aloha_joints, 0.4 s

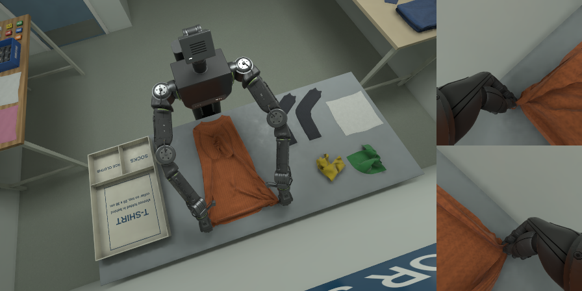R joints 79 20 -111 42 76 -32 39, 725 -211 18, 3 0 -100, 100 -1 3, 0, tips 11 38 104, 19 46 107, 3 36 102, -11 38 103, -23 40 92. L joints 81 19 -117 40 83 -29 37, 730 208 20, 3 0 -100, -100 0 -3, 0, tips 13 -36 104, 18 -41 105, 3 -39 105, -10 -38 102, -23 -40 92. Torso joints 713. Base. Camera 735 -80 1187, -35 5 -93, 31 95 -7
[1.413, 0.326, -2.042, 0.699, 1.452, -0.509, 0.651, 0.00, 0.013, -0.036, 0.104, 0.018, -0.041, 0.105, 0.003, -0.039, 0.105, -0.010, -0.038, 0.102, -0.023, -0.040, 0.092, 1.384, 0.356, -1.939, 0.735, 1.335, -0.557, 0.684, 0.00, 0.011, 0.038, 0.104, 0.019, 0.046, 0.107, 0.003, 0.036, 0.102, -0.011, 0.038, 0.103, -0.023, 0.040, 0.092, 0.713, 0.000, 0.000, 0.000]

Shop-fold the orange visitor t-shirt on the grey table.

[1.412, 0.325, -2.042, 0.699, 1.451, -0.508, 0.650, 0.27, 0.013, -0.016, 0.105, 0.018, -0.061, 0.106, 0.004, -0.059, 0.106, -0.011, -0.060, 0.102, -0.024, -0.066, 0.092, 1.383, 0.357, -1.939, 0.735, 1.335, -0.557, 0.685, 0.30, 0.012, 0.016, 0.104, 0.018, 0.062, 0.106, 0.002, 0.062, 0.106, -0.011, 0.059, 0.103, -0.024, 0.064, 0.092, 0.712, 0.000, 0.000, 0.000]
